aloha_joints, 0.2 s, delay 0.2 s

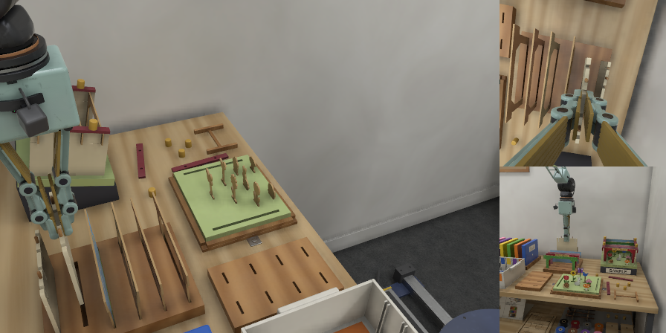R joints 17 60 67 0 53 70, 979 -284 185, 1 0 -100, 100 5 1, 5. Torso joints 237. Base. Camera 921 273 639, -32 -74 -59, -92 40 1
[0.290, 1.048, 1.169, 0.000, 0.917, 1.227, 0.03, 0.237, 0.000, 0.000, 0.000]

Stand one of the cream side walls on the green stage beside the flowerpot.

[0.327, 0.965, 1.239, 0.001, 0.938, 0.953, 0.00, 0.237, 0.000, 0.000, 0.000]
